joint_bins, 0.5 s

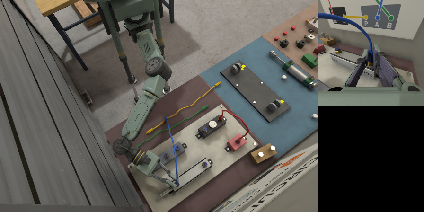R joints -4 105 114 60 147 85 -102, 1026 -110 98, 79 60 -15, 61 -80 1, 10. Torso joints 542. Base. Camera 1121 -121 960, -44 7 -90, 33 94 -9

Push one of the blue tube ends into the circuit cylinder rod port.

128 127 128 127 128 128 128 57 128 128 128 128
